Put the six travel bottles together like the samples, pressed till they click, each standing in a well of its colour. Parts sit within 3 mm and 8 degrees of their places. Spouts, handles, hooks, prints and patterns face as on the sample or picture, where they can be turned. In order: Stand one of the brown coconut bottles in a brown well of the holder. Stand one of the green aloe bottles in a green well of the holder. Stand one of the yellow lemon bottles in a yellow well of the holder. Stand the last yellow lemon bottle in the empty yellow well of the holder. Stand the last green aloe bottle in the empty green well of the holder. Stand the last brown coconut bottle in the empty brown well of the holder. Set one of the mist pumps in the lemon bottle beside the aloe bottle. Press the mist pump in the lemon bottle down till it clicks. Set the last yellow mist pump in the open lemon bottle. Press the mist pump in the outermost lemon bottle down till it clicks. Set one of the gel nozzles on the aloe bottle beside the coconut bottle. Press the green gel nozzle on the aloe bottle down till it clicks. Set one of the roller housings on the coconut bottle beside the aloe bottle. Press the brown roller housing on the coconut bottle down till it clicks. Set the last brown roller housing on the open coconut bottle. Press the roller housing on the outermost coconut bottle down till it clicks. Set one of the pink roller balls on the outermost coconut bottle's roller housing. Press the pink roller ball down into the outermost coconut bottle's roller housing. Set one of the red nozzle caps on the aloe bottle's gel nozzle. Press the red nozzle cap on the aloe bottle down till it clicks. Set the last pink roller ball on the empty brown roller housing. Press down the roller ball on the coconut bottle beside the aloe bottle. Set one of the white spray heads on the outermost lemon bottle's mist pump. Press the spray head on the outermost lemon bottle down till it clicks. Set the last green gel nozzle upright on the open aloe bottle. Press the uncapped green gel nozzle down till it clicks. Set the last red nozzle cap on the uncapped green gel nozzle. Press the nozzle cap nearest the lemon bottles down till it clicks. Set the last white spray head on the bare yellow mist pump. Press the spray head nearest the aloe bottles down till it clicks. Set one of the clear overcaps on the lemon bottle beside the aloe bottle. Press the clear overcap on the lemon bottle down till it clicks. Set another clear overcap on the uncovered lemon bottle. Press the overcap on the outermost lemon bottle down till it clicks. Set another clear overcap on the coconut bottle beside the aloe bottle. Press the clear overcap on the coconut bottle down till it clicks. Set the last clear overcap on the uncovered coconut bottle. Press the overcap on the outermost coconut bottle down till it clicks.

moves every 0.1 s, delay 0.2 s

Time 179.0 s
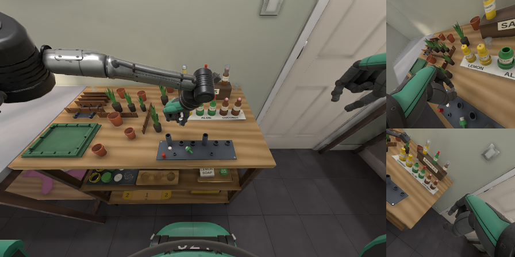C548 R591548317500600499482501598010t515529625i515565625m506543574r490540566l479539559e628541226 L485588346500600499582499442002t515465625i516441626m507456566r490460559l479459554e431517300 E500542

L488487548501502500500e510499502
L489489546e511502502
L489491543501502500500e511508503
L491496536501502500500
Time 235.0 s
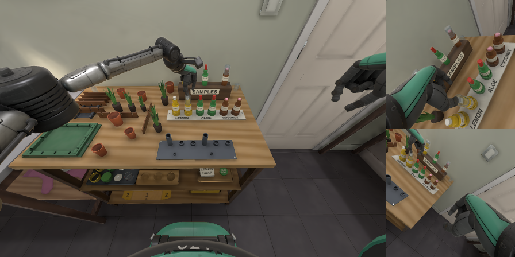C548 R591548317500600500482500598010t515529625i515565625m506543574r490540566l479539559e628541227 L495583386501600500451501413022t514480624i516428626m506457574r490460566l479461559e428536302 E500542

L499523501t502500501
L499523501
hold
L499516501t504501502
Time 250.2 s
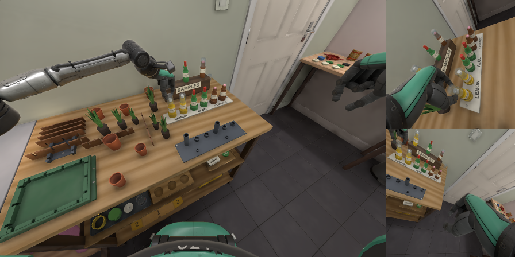C548 R591547316500600499482501598010t515529625i515565625m506543574r490540566l479539559e628540226 L472584375500600499458499409013t515473624i515434625m506456564r490458558l478459552e405535291 E500542

L500505500
L500503500
hold
hold
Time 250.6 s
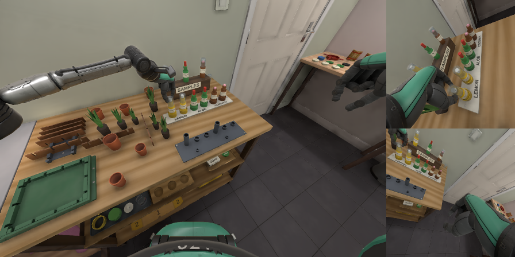C548 R591547316500600499482501598010t515529625i515565625m506543574r490540566l479539559e628540226 L472586375500600499458499409013t515473624i515434625m506456564r490458558l478459552e405536291 E500542

Lt501494499i501506499
L500499500t500498500i500502500
L500498500t500501500i500499500
L500497500t500501500i500499500
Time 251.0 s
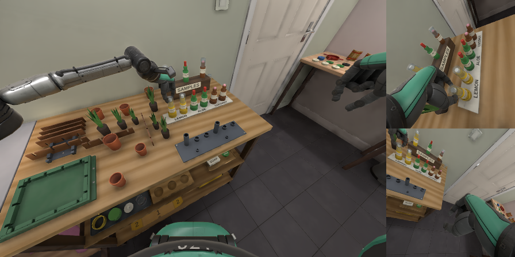C548 R591547316500600499482501598010t515529625i515565625m506543574r490540566l479539559e628540226 L472586375500600499458499409014t515474624i515433626m506456564r490458558l478459552e405536291 E500542

L500493500t500502500i500498500e501493501
L500489499t500502500i500498500
L500486500t500504500i500496500
L500488501m500501504r500500502l500501502
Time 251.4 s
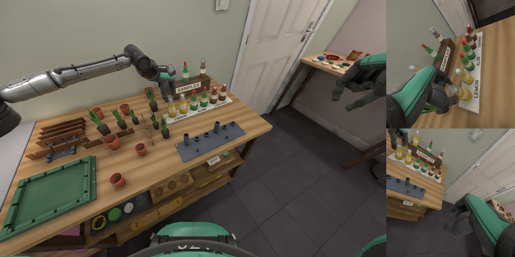C548 R591548316500600499482501598010t515529625i515565625m506543574r490540566l479539559e628540226 L472584375500600499458499409017t515476624i515431626m506456564r490458558l478459552e405534291 E500542

L502491506m500500506r500500504
L505494511m500501507r500501503l501502503
L507498513501500500500m500500505r500500502l501501503
L506502513r500500502l501501503
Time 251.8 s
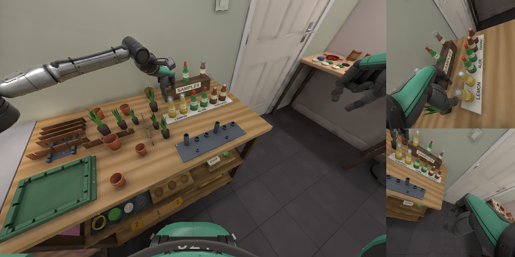C548 R591548317500600499482501598010t515529625i515565625m506543574r490540566l479539559e628540226 L473580378500600499458499409022t515479624i515428626m506456570r490459561l478460555e407533293 E500542

L504506508m500500502r500500502
L501507502501500500500r500500502l500500502
L499508500r500500502l500500502
L499509500
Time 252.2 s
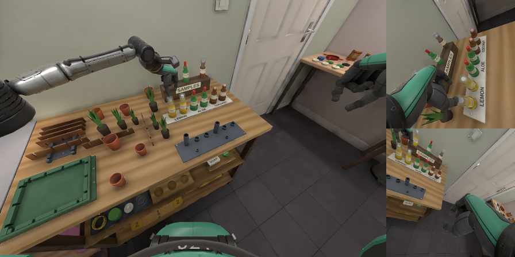C548 R591548316500600499482501598010t515529625i515565625m506543574r490540566l479539559e628540226 L475582381500600500458500409022t515479624i515428626m506457573r490459564l479461558e410534295 E500542

L500513499r500501502
L499517500
L499520501
L499522501
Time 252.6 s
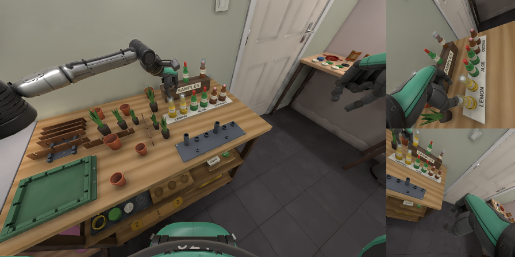C548 R591548317500600500482500598010t515529625i515565625m506543574r490540566l479539559e628541227 L475583382501600501458501409021t514479624i515428626m506457574r490460566l479461559e410535296 E500542

L498523500
L498522500t502500501
L498516501
L498509501t503501502
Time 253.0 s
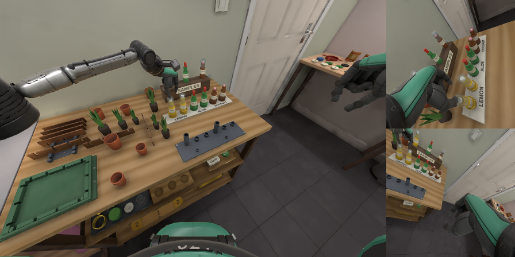C548 R591548317500600500482500598010t515529625i515565625m506543574r490540566l479539559e628541227 L475583382500600500458500409021t513478623i515428626m506457574r490460566l479461559e411535296 E500542

L498502501t503502502
L499496501
L500495500
hold
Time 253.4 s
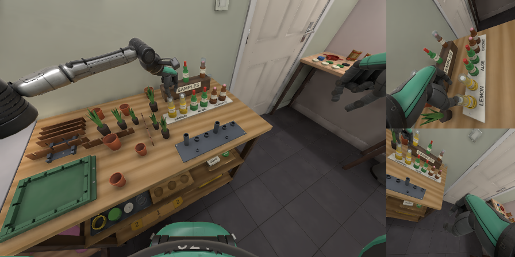C548 R591548316500600499482501598010t515529625i515565625m506543574r490540566l479539559e628540226 L475582381500600499458499409022t516479625i515428626m506457574r490460566l479461559e411534295 E500542

Lt499500499
Lt499499499
hold
Lt499500500
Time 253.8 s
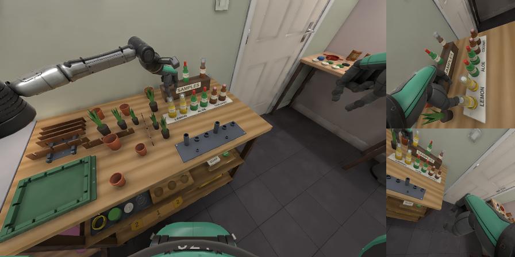C548 R591547316500600500482501598010t515529625i515565625m506543574r490540566l479539559e628540226 L475581381500600500458500409022t516479624i515428626m506457574r490460566l479461559e410534295 E500542

L495495495500499500500e494494497
L487487488500498500500
L478480479500497500500
L470478471500496500500
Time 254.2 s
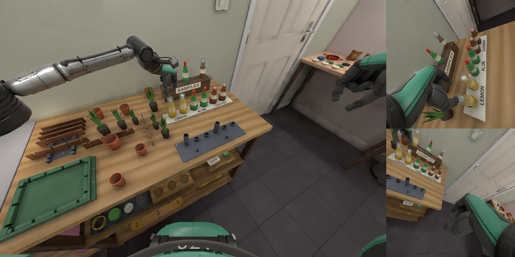C548 R591548316500600499482501598010t515529625i515565625m506543574r490540566l479539559e628540226 L471578378500600501460501409022t515479625i515428626m506457574r490460566l479461559e407532293 E500542

L465478467500496500500
L463478466499497500500
L464479465499497500500
L464480465499496500500e471494465
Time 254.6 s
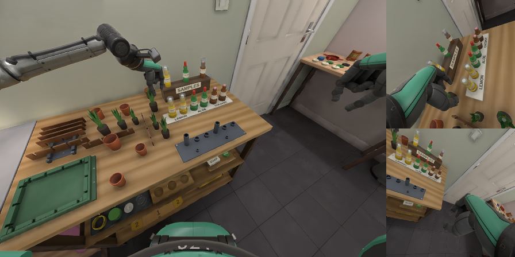C548 R591548316500600499482501598010t515529625i515565625m506543574r490540566l479539559e628540226 L457569364500600501465501406022t515479625i515428626m506457574r490460566l479461559e392529281 E500542

L463480465499496501500e473492462
L463481465499497501500
L463481465499497500500
L463482465499497500500
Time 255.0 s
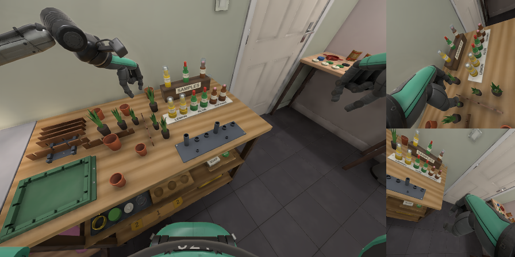C548 R591548317500600499482501598010t515529625i515565625m506543574r490540566l479539559e628541226 L444562351500600501469501405022t515479625i515428626m506457574r490460566l479461559e380528265 E500542

L463482466499496500500
L463482465499496500500
L463482465499497500500
L462483464499497500500
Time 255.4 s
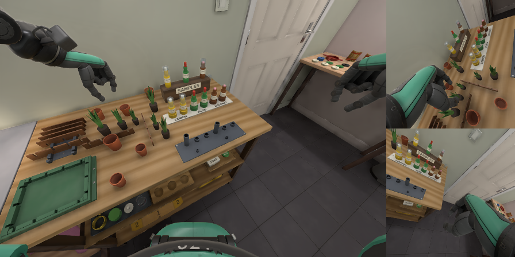C548 R591548317500600499482501598010t515529625i515565625m506543574r490540566l479539559e628541226 L428554336500600501475501403022t515479625i515428626m506457574r490460566l479461559e373529246 E500542

L464485466499497500500
L467487468499497500500
L472491474499497501500
L479497481499496501500
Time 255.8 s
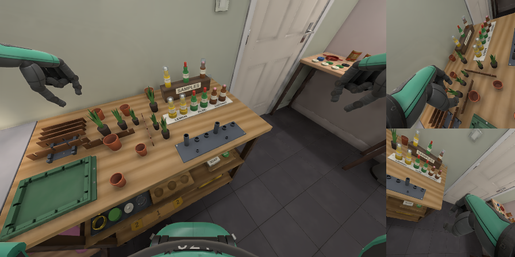C548 R591548317500600499482501598010t515529625i515565625m506543574r490540566l479539559e628541226 L413548322500600501480501402022t515479625i515428626m506457574r490460566l479461559e371531229 E500542

L488499489
L495500495
hold
hold
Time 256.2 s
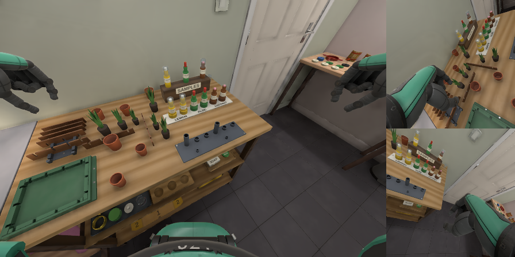C548 R591548317500600499482501598010t515529625i515565625m506543574r490540566l479539559e628541226 L407547316500600500483500401022t515479625i515428626m506457574r490460566l479461559e372533222 E500542

hold
B503496495
B509485482
B517471466
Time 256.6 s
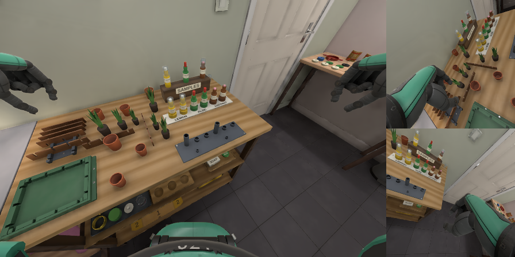C548 R591548317500600500482500598010t515529625i515565625m506543574r490540566l479539559e629541226 L407548316500600500483500401022t515479625i515428626m506457574r490460566l479461559e372533222 E500542

L507499504 B524460454
B526456450
B524460454
B517470465
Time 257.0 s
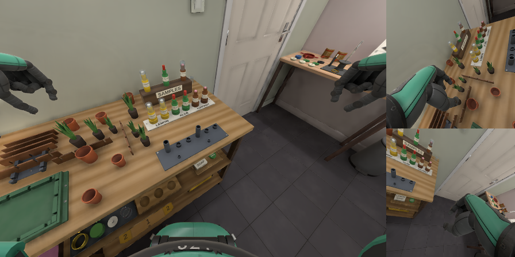C548 R591549316500600499482501598010t515529625i515565625m506543574r490540566l479539559e625540226 L407548316499600500483500401022t515479625i515428626m506457574r490460566l479461559e368533217 E500542

B509485481
B505493489
B511489482
B522477467
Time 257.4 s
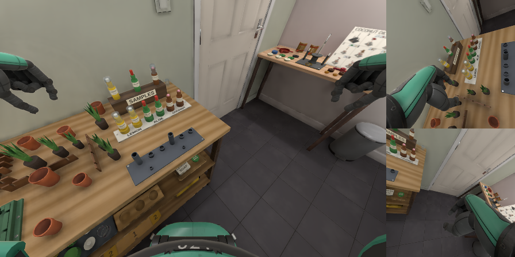C548 R591548317500600499482500598010t515529625i515565625m506543574r490540566l479539559e627541226 L407547316499600500483500401022t515479625i515428626m506457574r490460566l479461559e371533222 E500542

B531467455
L511499509499500501500 B534463450
B531465454
B523474464
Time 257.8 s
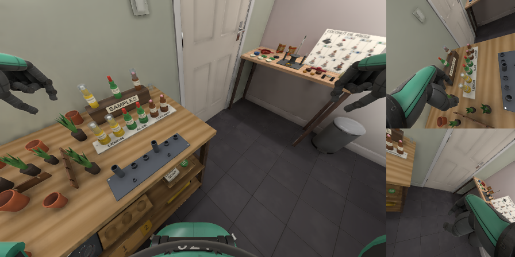C548 R591548317500600499482501598010t515529625i515565625m506543574r490540566l479539559e628540225 L407548316500600500483500401022t515479625i515428626m506457574r490460566l479461559e371533221 E500542

L494499492 B512486479
Le499504501 B506495490
B509494487
B519486475
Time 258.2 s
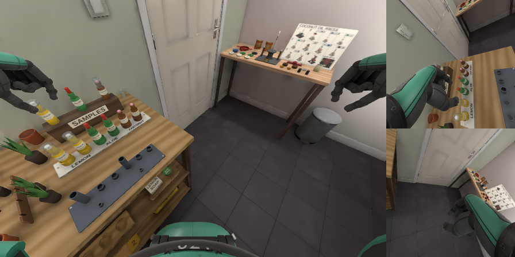C548 R591548317500600499482500598010t515529625i515565625m506543574r490540566l479539559e627541226 L407547316500600500483500401022t515479625i515428626m506457574r490460566l479461559e371533222 E500542

B529478463
B534474456
B535473455
B531476459
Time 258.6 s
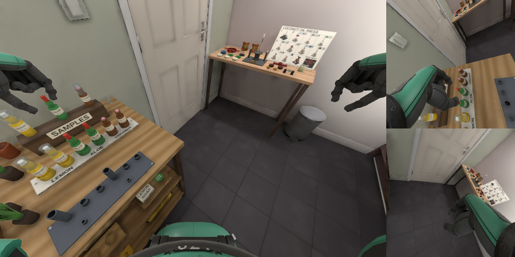C548 R591548317500600499482501598010t515529625i515565625m506543574r490540566l479539559e628540226 L407548316500600500483500401022t515479625i515428626m506457574r490460566l479461559e372534222 E500542

B523483469
B513491481
hold
hold
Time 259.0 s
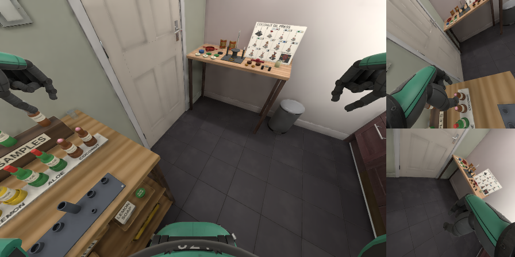C548 R591548316500600499482501598010t515529625i515565625m506543574r490540566l479539559e627540225 L407547316500600500483500401022t515479625i515428626m506457574r490460566l479461559e371533221 E500542

hold
hold
hold
E501500
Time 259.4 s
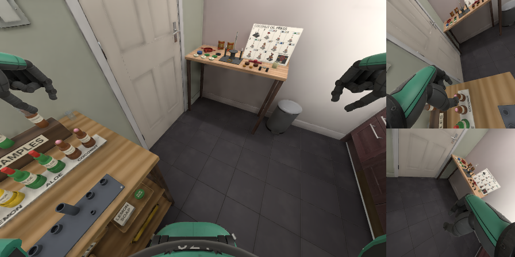C548 R591548317500600500482500598010t515529625i515565625m506543574r490540566l479539559e628541227 L407547316500600500483500401022t515479625i515428626m506457574r490460566l479461559e372534223 E500542

E515500
E541500
E576500
E608500
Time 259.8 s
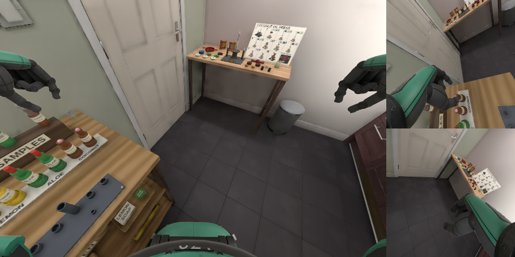C548 R596548311500600499487501599010t515529625i515565625m506543574r490540566l479539559e627540219 L412547321500600500478500403022t515479625i515428626m506457574r490460566l479461559e371534229 E503542

E630500
E639500
E634500
E615500
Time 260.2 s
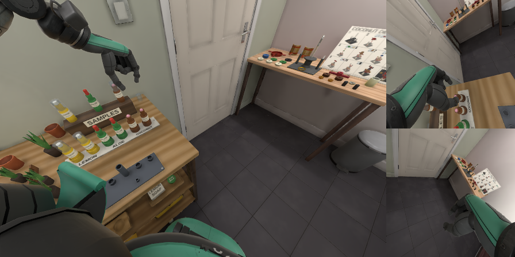C547 R622548256500600499536501593010t515529625i515565625m506543574r490540566l479539559e606541160 L465548352500600500434500425022t515479625i515428626m506457574r490460566l479461559e386534291 E532542

E583500
hold
hold
hold
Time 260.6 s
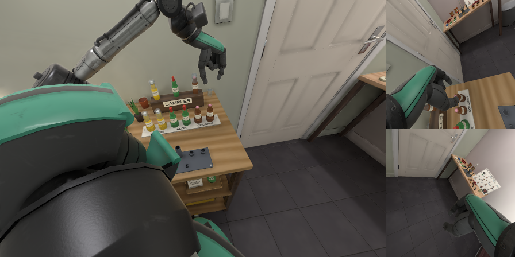C545 R622549205500600500570501571010t515529625i515565625m506543574r490540566l479539559e569541123 L517548356500600500409500458022t515479625i515428626m506457574r490460566l479461559e419534331 E555542

hold
hold
hold
hold
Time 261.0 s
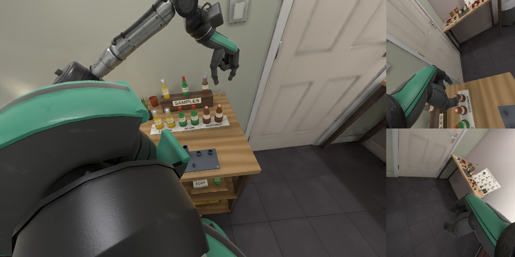C545 R621549202500600500572501569010t515529625i515565625m506543574r490540566l479539559e566541121 L520548355500600500408500460022t515479625i515428626m506457574r490460566l479461559e422535333 E557542

L494496513501501500500t500503500i500497500
L487493527502502501500
L481495540502502501500
L479499547502503501500
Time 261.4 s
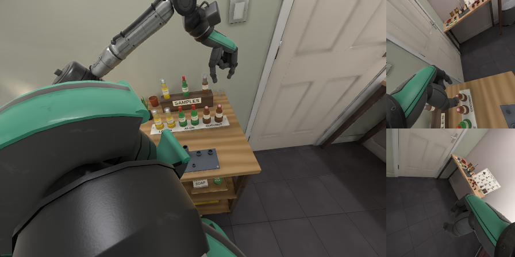C545 R621549202500600500572501569010t515529625i515565625m506543574r490540566l479539559e566541121 L517547361500600502408500461025t515481625i515425626m506457574r490460566l479461559e421535333 E557542

L477502550502503501500
L477504551503503501500
L477507550503502501500
L477509550503502501500
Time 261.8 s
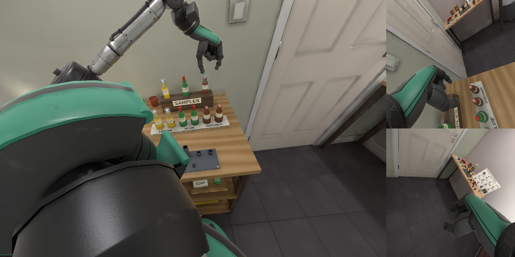C545 R621549202500600500572501569010t515529625i515565625m506543574r490540566l479539559e566541121 L508547382499600504406500465026t515482625i515425626m506457574r490460566l479461559e421534333 E557542

L477511550503502501500
L478513549503502501500
L478516548503503501500
L479519547503503501500
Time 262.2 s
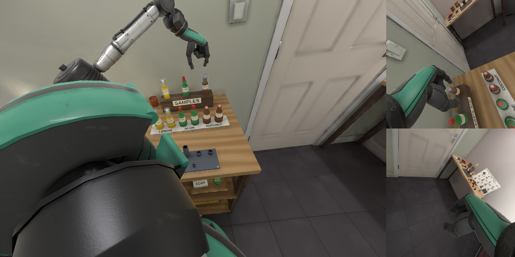C545 R621549202500600500572501569010t515529625i515565625m506543574r490540566l479539559e566541121 L498552403498600508405500468026t515482625i515425626m506457574r490460566l479461559e425533336 E557542

L480523545503502501500
L480527544503502501500
L482533540503503501500
L485538535503503500500
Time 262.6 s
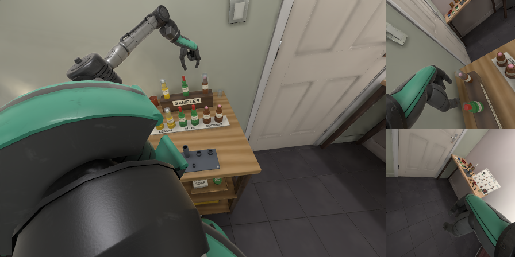C545 R621549202500600500572501569010t515529625i515565625m506543574r490540566l479539559e566541121 L489562423497599511404500472026t515482625i515425626m506457574r490460566l479461559e433532341 E557542

L488545526503502501500
L492550517503502501500
L496551508
L498547502
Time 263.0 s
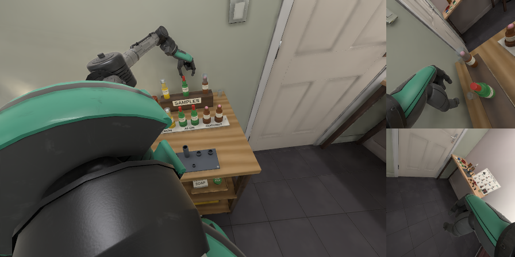C545 R621549202500600500572501569010t515529625i515565625m506543574r490540566l479539559e566541121 L483580434496599514403500476026t515482625i515425626m506457574r490460566l479461559e441534345 E557542

L499538500501500500500e502504501
L500527499
L500513500
hold
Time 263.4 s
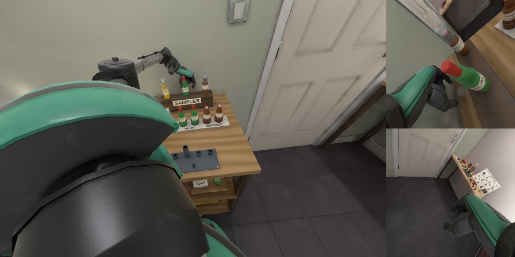C545 R621549202500600500572501569010t515529625i515565625m506543574r490540566l479539559e566541121 L483597435497599515403500476026t515482625i515425626m506457574r490460566l479461559e443537345 E557542

hold
hold
L500505499
L500511499
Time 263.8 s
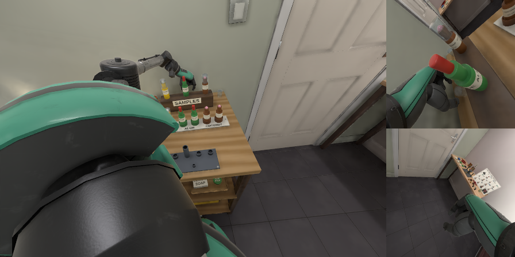C545 R621549202500600500572501569010t515529625i515565625m506543574r490540566l479539559e566541121 L483598435496599515403500476026t515482625i515425626m506457574r490460566l479461559e443537345 E557542

L500515499
L501514500
L501512500
L500508500
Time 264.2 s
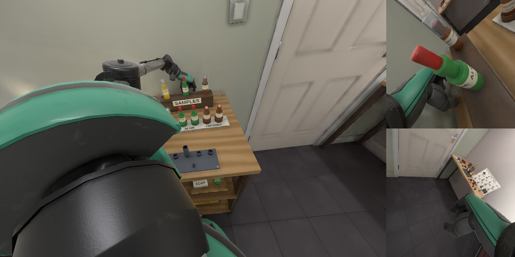C545 R621549202500600500572501569010t515529625i515565625m506543574r490540566l479539559e566541121 L483604435496599515403500476026t515482625i515425626m506457574r490460566l479461559e444538346 E557542

L499504500
hold
hold
hold
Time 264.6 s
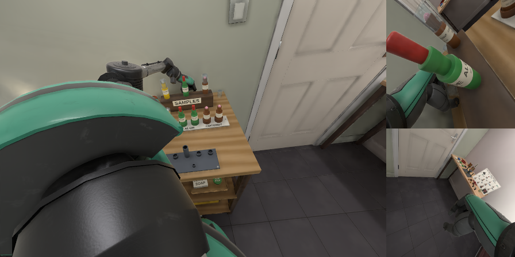C545 R621549202500600500572501569010t515529625i515565625m506543574r490540566l479539559e566541121 L483606435496599515403500476026t515482625i515425626m506457574r490460566l479461559e445539346 E557542

Lt500493500i500507500
Lt500488500i500512500
Lt500494499i500505499r500500499
Lt500499500i500503500r499500500
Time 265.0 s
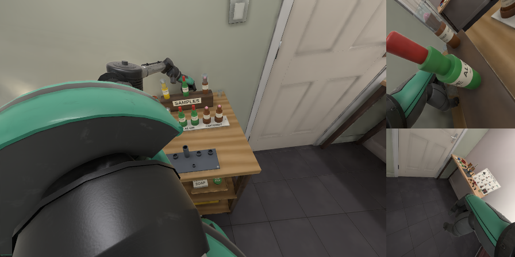C545 R621549202500600500572501569010t515529625i515565625m506543574r490540566l479539559e566541121 L483606435496599515403500476017t515476625i515431626m506457574r490460566l479461559e445539346 E557542

Lt500498499i500505499
Lt501492499i501510498m500500498r500499498l500500498
L500492500m500500497r500500497
L500478500m500500497l501500497
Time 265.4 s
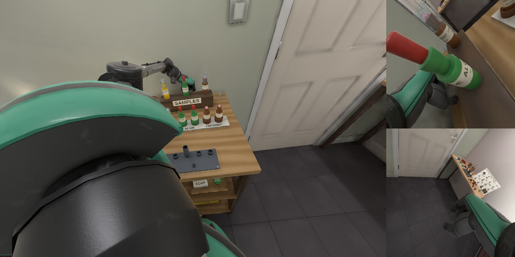C545 R621549202500600500572501569010t515529625i515565625m506543574r490540566l479539559e566541121 L483606435496599515403500476014t515475624i515434625m506457573r490460565l479461559e445539346 E557542

L500463500m500500497r500500497
L501453500m500500497r500500497l501499498
L501448499m500500497r500500497l500500498
L502447498
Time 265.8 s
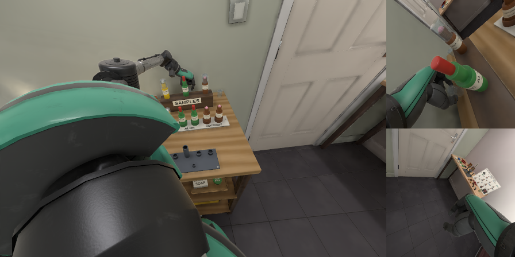C545 R621549202500600500572501569010t515529625i515565625m506543574r490540566l479539559e566541121 L483592435496599516403500476014t515474625i515435625m507457569r490460562l479461556e442536345 E557542

L502447495m500500497r500499498l500499498
L504448490
L507452482500501500500
L510457474m500499499r500499498l500499499
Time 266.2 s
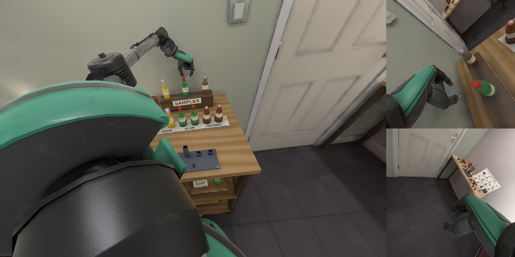C545 R621549202500600499572501569010t515529625i515565625m506543574r490540566l479539559e566541121 L484570433496599516403500476014t515474625i515435625m507457566r490459559l479460553e439532344 E557542

L514466466
L517478459
L519492454e474508485
L519504452499501500500e475510484
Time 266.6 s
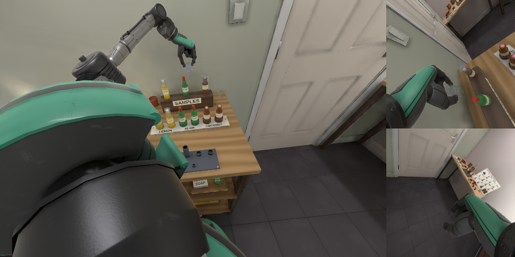C545 R621549202500600500572501569010t515529625i515565625m506543574r490540566l479539559e566541121 L489555419496599516403500477014t515474625i515435625m507456565r490458557l478459552e430532339 E557542

L519513453e477511484
L519518454e479508484
L518524455e482507484
L517527457
